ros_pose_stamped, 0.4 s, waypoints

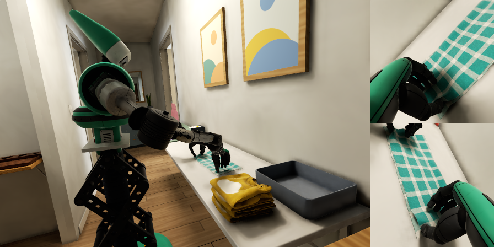R 481 -155 26, 7 7 -100, 64 76 9, 33, tips 15 23 124, 21 71 125, 4 71 125, -12 71 122, -27 73 109. L 464 99 27, 10 -2 -99, -97 20 -11, 33, tips 15 -23 124, 21 -71 125, 4 -70 125, -12 -71 121, -27 -73 109. Base. Camera 102 -948 408, 27 95 -16, 95 -29 -9
right_pose: {position: {x: 0.4810, y: -0.1546, z: 0.0257}, orientation: {x: 0.342, y: 0.939, z: 0.043, w: 0.021}}
right_gripper: {position: 0.0328}
right_thumb: {thumb_x: 0.0150, thumb_y: 0.0228, thumb_z: 0.1243}
right_index: {index_x: 0.0212, index_y: 0.0706, index_z: 0.1250}
right_middle: {middle_x: 0.0040, middle_y: 0.0706, middle_z: 0.1251}
right_ring: {ring_x: -0.0124, ring_y: 0.0709, ring_z: 0.1215}
right_little: {little_x: -0.0274, little_y: 0.0728, little_z: 0.1090}
left_pose: {position: {x: 0.4642, y: 0.0986, z: 0.0274}, orientation: {x: -0.630, y: 0.775, z: -0.042, w: 0.033}}
left_gripper: {position: 0.0325}
left_thumb: {thumb_x: 0.0153, thumb_y: -0.0231, thumb_z: 0.1243}
left_index: {index_x: 0.0213, index_y: -0.0709, index_z: 0.1252}
left_middle: {middle_x: 0.0041, middle_y: -0.0704, middle_z: 0.1249}
left_ring: {ring_x: -0.0122, ring_y: -0.0706, ring_z: 0.1214}
left_little: {little_x: -0.0274, little_y: -0.0732, little_z: 0.1094}
base: {forward: 0.0000, left: 0.0000, turn_left: 0.000}

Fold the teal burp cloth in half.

right_pose: {position: {x: 0.4804, y: -0.1539, z: 0.0665}, orientation: {x: 0.338, y: 0.940, z: 0.043, w: 0.021}}
right_gripper: {position: 0.0329}
right_thumb: {thumb_x: 0.0150, thumb_y: 0.0229, thumb_z: 0.1243}
right_index: {index_x: 0.0212, index_y: 0.0704, index_z: 0.1250}
right_middle: {middle_x: 0.0040, middle_y: 0.0709, middle_z: 0.1251}
right_ring: {ring_x: -0.0128, ring_y: 0.0709, ring_z: 0.1216}
right_little: {little_x: -0.0276, little_y: 0.0731, little_z: 0.1092}
left_pose: {position: {x: 0.4638, y: 0.1042, z: 0.0631}, orientation: {x: -0.627, y: 0.777, z: -0.042, w: 0.033}}
left_gripper: {position: 0.0323}
left_thumb: {thumb_x: 0.0152, thumb_y: -0.0229, thumb_z: 0.1243}
left_index: {index_x: 0.0213, index_y: -0.0707, index_z: 0.1252}
left_middle: {middle_x: 0.0043, middle_y: -0.0706, middle_z: 0.1248}
left_ring: {ring_x: -0.0122, ring_y: -0.0704, ring_z: 0.1211}
left_little: {little_x: -0.0277, little_y: -0.0724, little_z: 0.1090}
base: {forward: 0.0000, left: -0.0001, turn_left: 0.000}
